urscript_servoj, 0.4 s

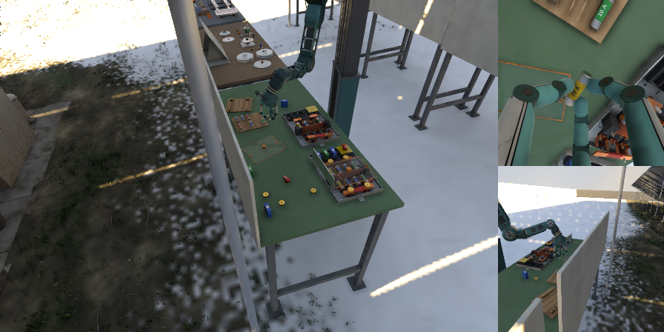R joints -54 11 96 -25 -75 -141, 364 312 954, 1 1 -100, -97 -25 -1, 19, tips 0 -19 153, 15 9 152, -15 8 152. Torso joints 834. Base. Camera 409 1679 1890, 6 -72 -69, -100 1 -9
servoj([-0.9371, 0.1984, 1.6682, -0.4342, -1.3069, -2.4618])
rq_move(223)
set_thumb([0.000, -0.019, 0.153])
set_index([0.015, 0.009, 0.152])
set_middle([-0.015, 0.008, 0.152])
set_torso([0.834])
set_base([0.000, 0.000, 0.0000])

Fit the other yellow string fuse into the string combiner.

servoj([-1.2814, 0.1868, 1.6808, -0.5827, -1.4727, -2.1709])
rq_move(228)
set_thumb([0.000, -0.016, 0.152])
set_index([0.014, 0.008, 0.152])
set_middle([-0.014, 0.008, 0.152])
set_base([0.000, 0.000, 0.0001])
